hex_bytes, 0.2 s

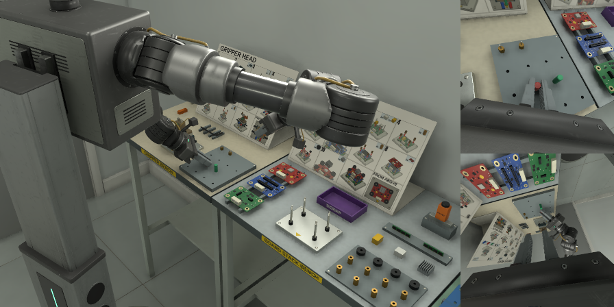R 85 667 1143, -46 71 54, -75 1 -66, 21. L -92 881 1312, 69 71 15, 21 0 -98, 11. Base. Camera 1774, -1 54 84, 100 1 0

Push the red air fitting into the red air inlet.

800800800800800800CE68248017DF800800800FED800800800
